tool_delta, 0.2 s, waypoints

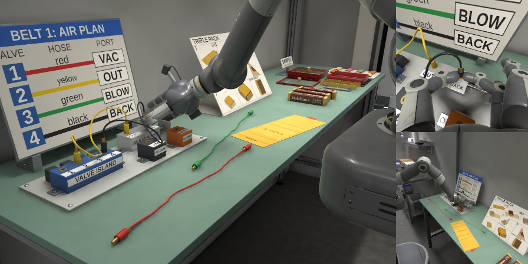R -144 340 1050, -80 56 19, 25 3 97, 6, tips 0 -18 159, 30 95 176, 0 12 161, -30 94 176. Camera 406, 0 34 94, 100 -1 0

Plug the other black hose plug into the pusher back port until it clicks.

R502499503499495499507t500496500i500499500m500505500r500500501
